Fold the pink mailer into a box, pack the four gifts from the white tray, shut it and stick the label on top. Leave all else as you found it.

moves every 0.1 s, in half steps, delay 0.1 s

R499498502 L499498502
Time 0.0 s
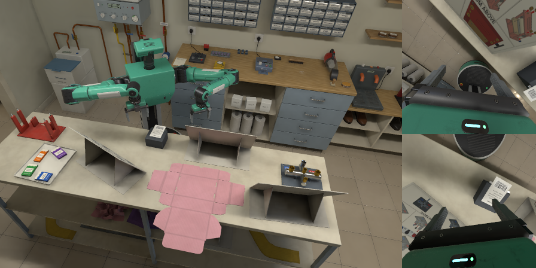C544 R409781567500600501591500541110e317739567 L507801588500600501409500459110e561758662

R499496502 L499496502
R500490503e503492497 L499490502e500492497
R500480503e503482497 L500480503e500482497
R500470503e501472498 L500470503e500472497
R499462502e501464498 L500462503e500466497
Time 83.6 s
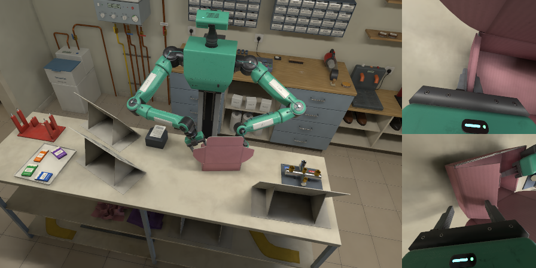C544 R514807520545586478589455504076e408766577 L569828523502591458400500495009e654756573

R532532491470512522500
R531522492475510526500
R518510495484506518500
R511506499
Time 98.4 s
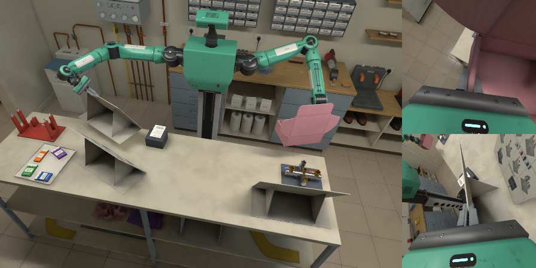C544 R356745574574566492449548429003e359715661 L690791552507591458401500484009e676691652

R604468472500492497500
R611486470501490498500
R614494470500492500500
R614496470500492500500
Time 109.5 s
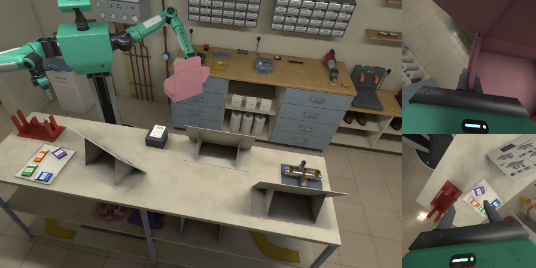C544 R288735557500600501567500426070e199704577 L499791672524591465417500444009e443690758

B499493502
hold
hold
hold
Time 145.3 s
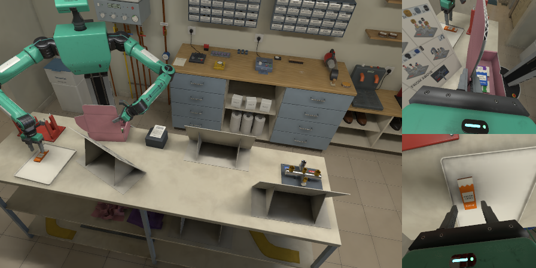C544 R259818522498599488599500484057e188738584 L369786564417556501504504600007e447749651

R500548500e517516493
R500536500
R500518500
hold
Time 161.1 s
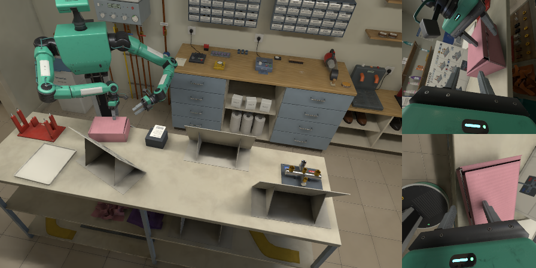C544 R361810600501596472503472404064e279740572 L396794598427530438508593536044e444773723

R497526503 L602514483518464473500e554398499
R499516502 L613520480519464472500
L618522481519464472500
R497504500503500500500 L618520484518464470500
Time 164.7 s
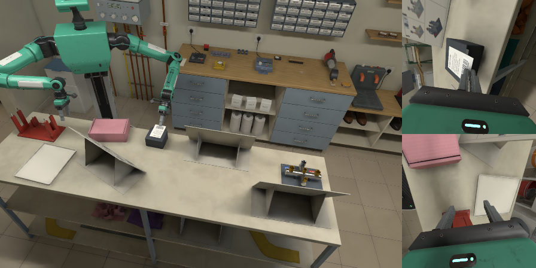C544 R295783566501596472503472404070e202720573 L439811583484567427514575565002e455757714

hold
hold
hold
L497504495
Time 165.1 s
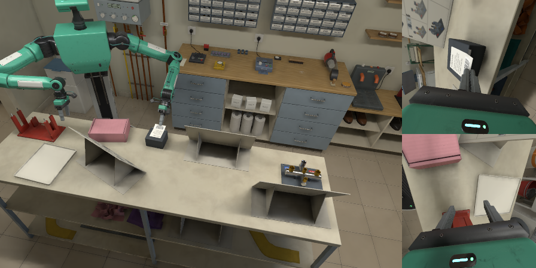C544 R295784566501596473503473404070e202720573 L439811583484566427514575565003e455757714

L495488488
L493470481
L489460470
L488452463
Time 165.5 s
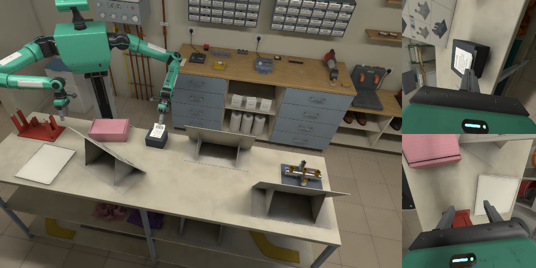C544 R295784566501596473503473404070e202720573 L439807581484567428514574566000e455756713

L487442460
L488440465
L488440468
L488442468
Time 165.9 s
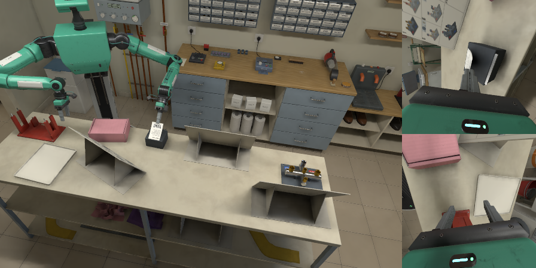C544 R295784566501596473503473404070e202720573 L437795572484567428514574566000e455758705

R499500502 L490442472
L493442478
L496462489
hold
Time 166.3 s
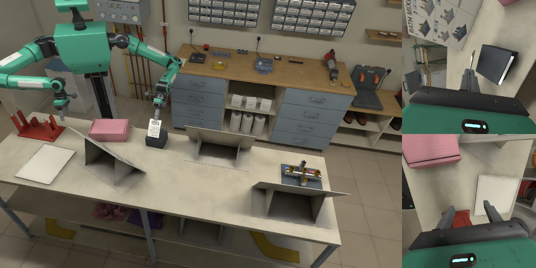C544 R295784566501596473503473404070e202720573 L436783566484567428514574566000e456758697

L497498503
hold
hold
hold
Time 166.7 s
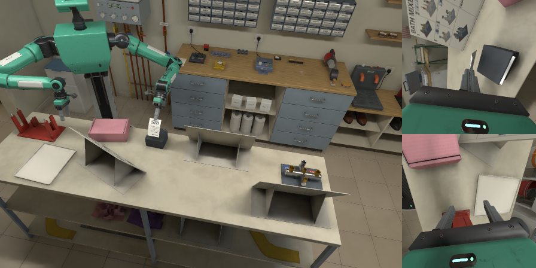C544 R295784566501596473503473404070e202720573 L436783566484567428514574565000e456758697

hold
L497496503
hold
hold
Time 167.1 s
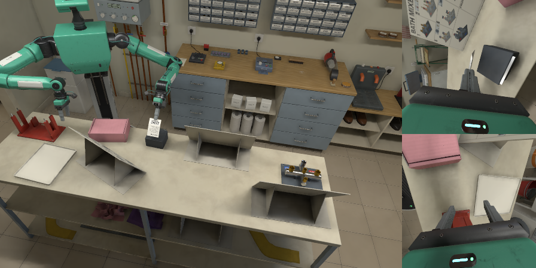C544 R295784566501596473503473404070e202720573 L436783566484567428514574565000e456758697

hold
L451498508498520499500
L405498515500542497500
L385498519501552498500
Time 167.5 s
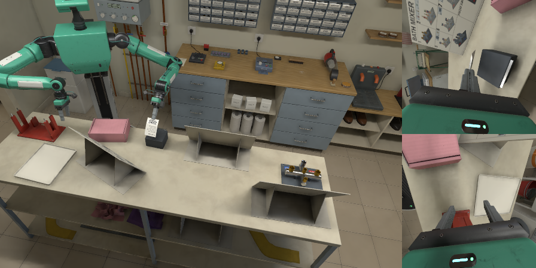C544 R295784566501596473503473404070e202720573 L426783567474567431524574562000e456759696

L384496521500552500500
L385496522500554500500
L387496523500554500500
L390496523500552500500
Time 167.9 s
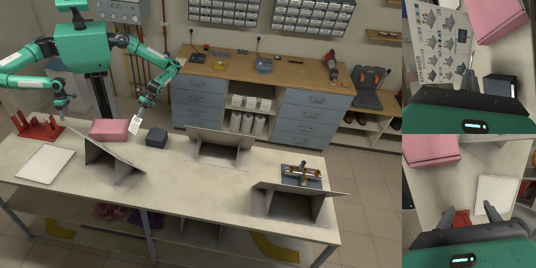C544 R295784566501596473503473404070e202720573 L402783571449567446547574549000e453763689

L388498525500552500500
L390498526502552501500
L391498524502552501500
L394498524500552500500
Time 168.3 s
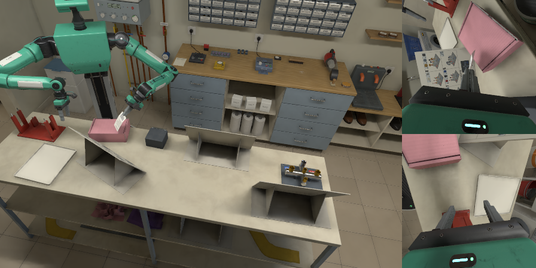C544 R295784566501596473503473404070e202720573 L381783575434567466560574531000e449767680

L395500525500552500500
L404508525500548500500
L418522521500542500500
L451540513500524500500
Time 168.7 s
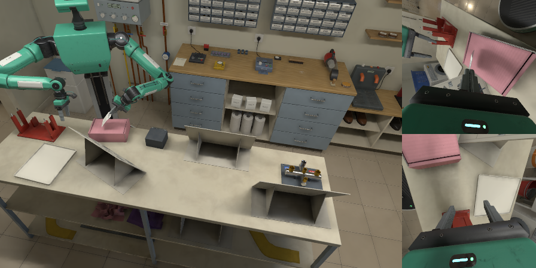C544 R295784566501596473503473404070e202720573 L358785579426567495567574505000e439773662

L483550507500508500500
L512548505
L527540502
L531538501
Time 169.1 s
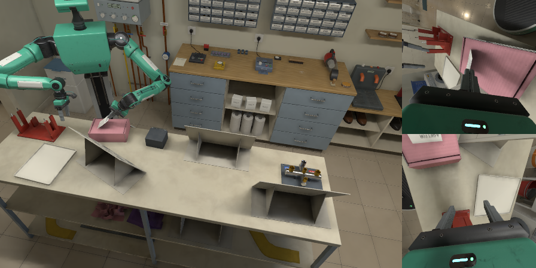C544 R295784566501596473503473404070e202720573 L358795580426567498567574502000e437776664

L526540501
L520542501
L513538503500500500524
L506524502
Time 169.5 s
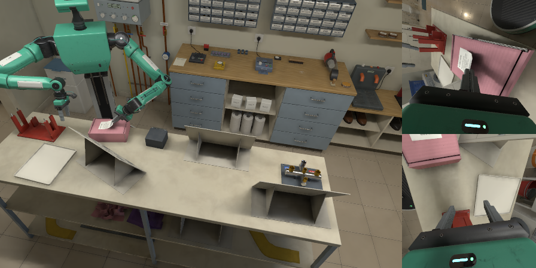C544 R295784566501596473503473404070e202720573 L363804580426567498567574502000e437778667

L502506501
hold
hold
hold
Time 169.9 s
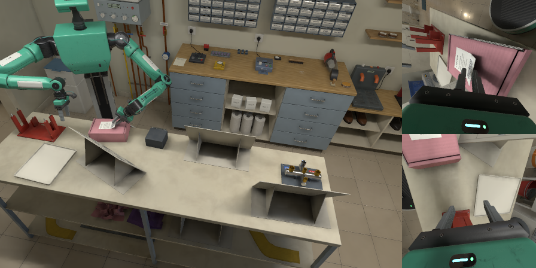C544 R295784566501596473503473404070e202720573 L363805580426567498567574502024e437778668

hold
hold
L503498503
L523496501
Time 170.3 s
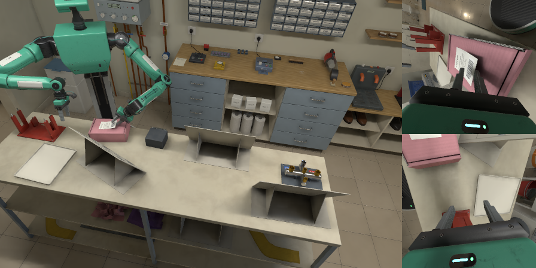C544 R295784566501596473503473404070e202720573 L363805580426567498567574502024e437778668

L544494501
L556492503
L554486505
L536456502
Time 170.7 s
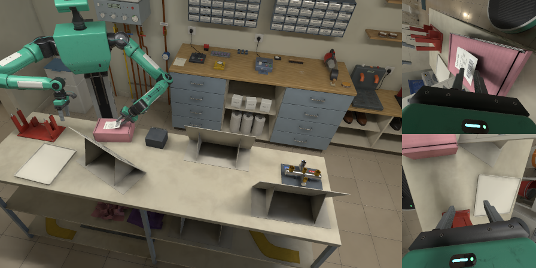C544 R295784566501596473503473404070e202720573 L374804581426567498567574502024e441775671

L513428501498500496540
L490440502498500477540
L473470503500500457540
L462490501501500448535
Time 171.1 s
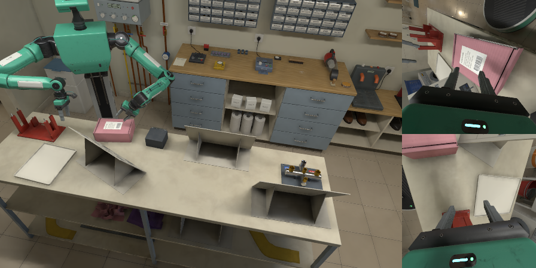C544 R295784566501596473503473404070e202720573 L373793581437578498578563502065e443769666

L457500500501500445500
L456502502499498443500
L456500502499498443500
L456498502500500442500
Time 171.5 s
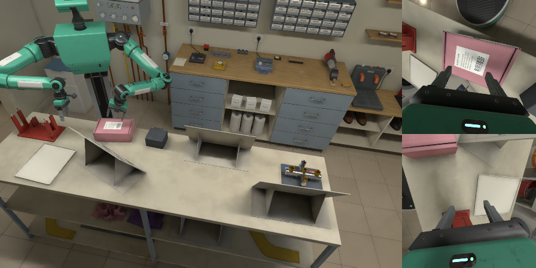C544 R295784566501596473503473404070e202720573 L364794580474597498597526503082e437764649

L459498501499500446500e451454404
L475498502498500466500e473454437
hold
L502498504
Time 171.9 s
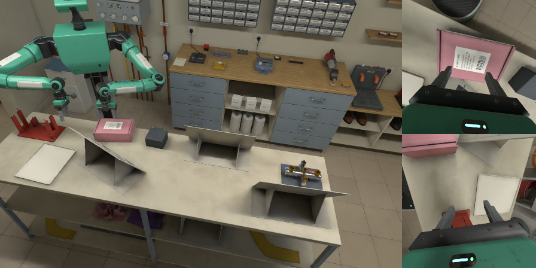C544 R295784565501596473503473404070e202720573 L358794580501600498600499503082e431757635

hold
L500498503500500500500
hold
L502520501500502500500
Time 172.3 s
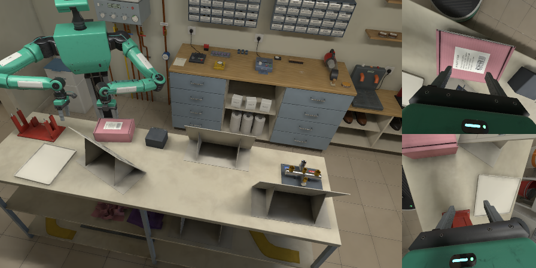C544 R295784566501596473503473404070e202720573 L359793580500600498600500503082e431757635

L507558504500504500500
L510576504500504500500
L507568504
L503552503
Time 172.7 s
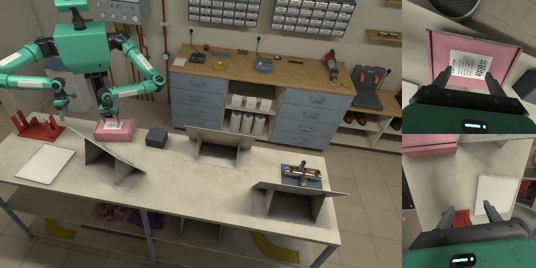C544 R295784566501596473503473404070e202720573 L360807580500600498600500501082e432762639

L500538503500500500500
L499524502
L499512502
L500502503
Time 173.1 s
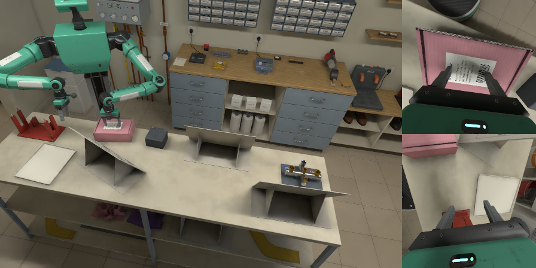C544 R295784566501596473503472404070e202720573 L360811580500600498600500501082e431764640

L500484503
L500474503
hold
L499492504
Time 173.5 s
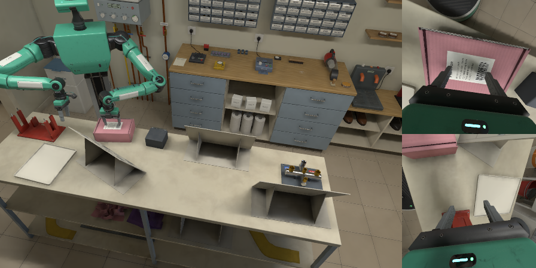C544 R295784565501596473503473404070e202720573 L360808580500600498600500501082e432763640

hold
L500498500500500500460
L500498500500500500460
L500498503500500500466
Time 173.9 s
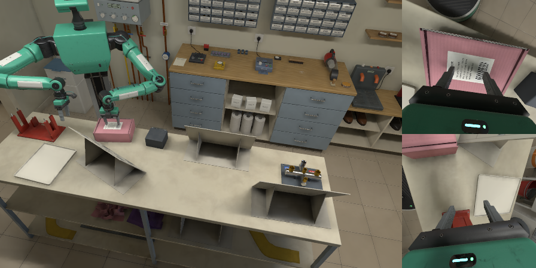C544 R295784566501596473503473404070e202720573 L360808580500600499600500501048e431762639

hold
L500498503
hold
L499502502
L499508502
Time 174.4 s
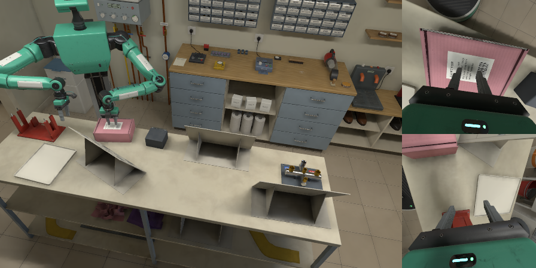C544 R295784566501596473503473404070e202720573 L360808580500600499600500501036e431762639

L500516503
L500524503
L500522503
L500512503
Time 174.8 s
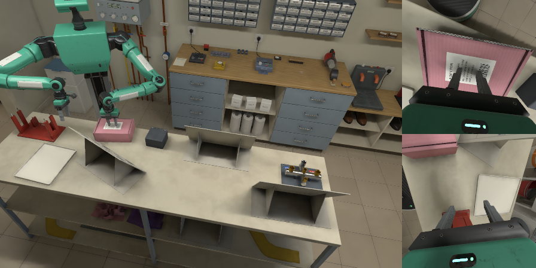C544 R295784566501596473503473404070e202720573 L360811580500600499600500501036e431763640

L500502503
L500484503
L500474503
hold
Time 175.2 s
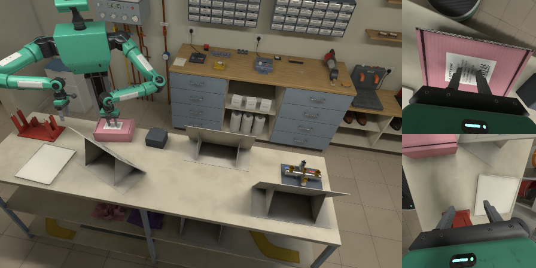C544 R295784565501596473503473404070e202720573 L360810580500600498600500501036e431763639

L500492506
L500496503
L500498500500500500464
hold
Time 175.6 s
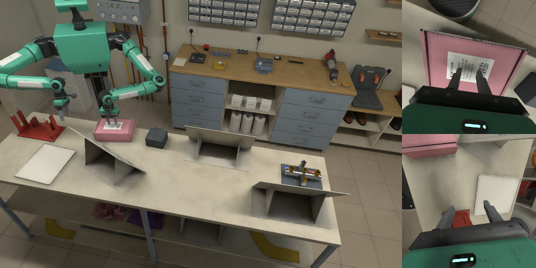C544 R295784566501596473503473404070e202720573 L360808580500600499600500501036e432762639

hold
L500498503
L500502503
L500508503
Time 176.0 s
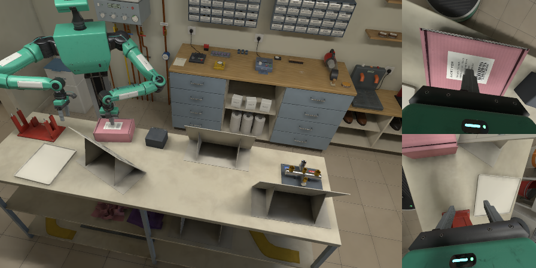C544 R295784566501596473503473404070e202720573 L360808580500600499600500501000e432762639

L500516503
L500524503
L500522503
hold
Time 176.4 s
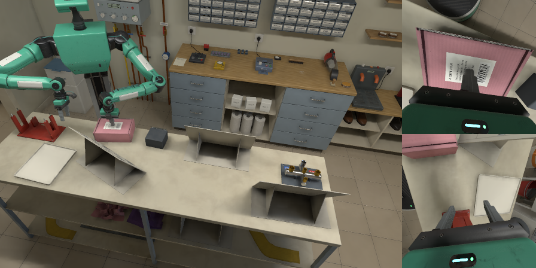C544 R295784566501596473503473404070e202720573 L360811580500600498600500501000e431763640

L500502503
L500486503
L505454504500500500540
L513416506500500500540
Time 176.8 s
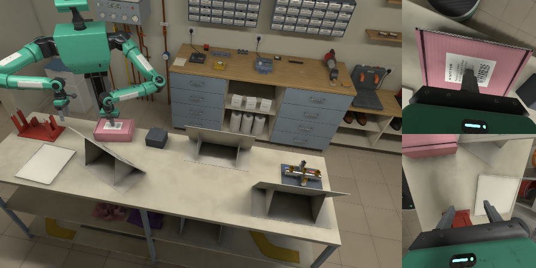C544 R295784565501596473503473404070e202720573 L360809580500600499600500501000e432762639

L535408512500500500540
L565422517500500500540
L585436521500500500526
L594444523
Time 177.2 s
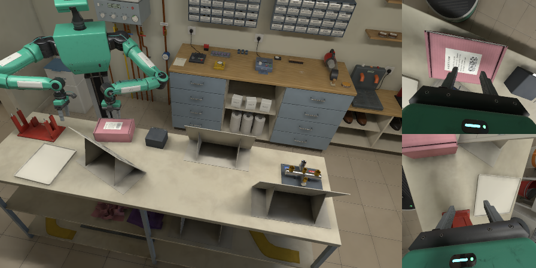C544 R295784566501596473503473404070e202720573 L368794582500600498600500501065e438755642

L597446523
L595448522
L572460518
L533480511
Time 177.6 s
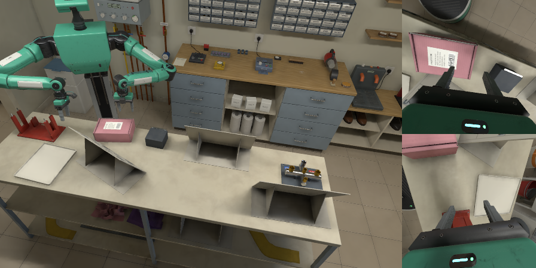C544 R295784566501596473503473404070e202720573 L388782587500600498600500501070e450746654

L507494504
hold
hold
hold
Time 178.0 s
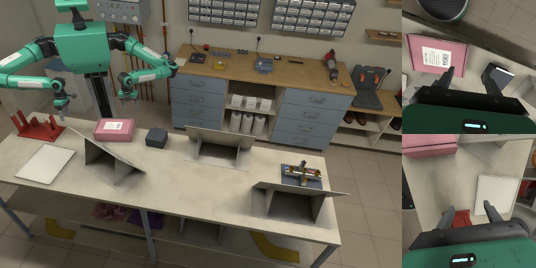C544 R295784566501596473503473404070e202720573 L393780588500600498600500501070e452745657

hold
hold
hold
hold
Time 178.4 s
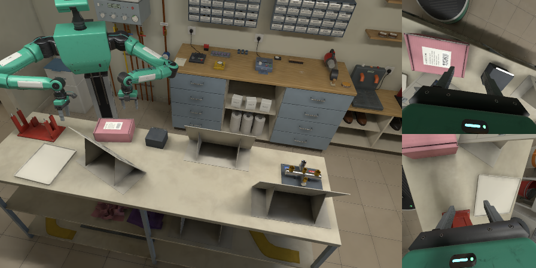C544 R295784566501596473503473404070e202720573 L393780588500600498600500501070e452745657

hold
hold
hold
hold
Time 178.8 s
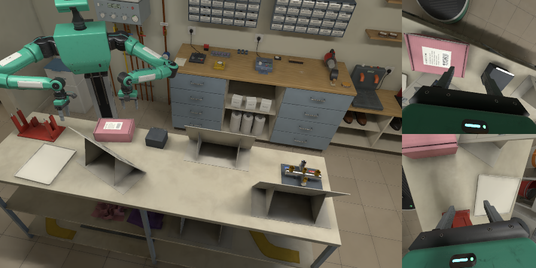C544 R295784566501596473503473404070e202720573 L393780588500600498600500501070e452745657

hold
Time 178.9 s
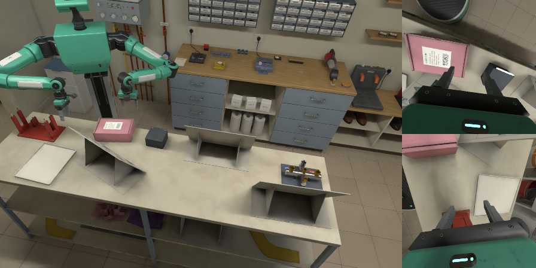C544 R295784566501596473503473404070e202720573 L393780588500600498600500501070e452745657

hold
hold
hold
hold
hold
hold
hold
L499498502
done
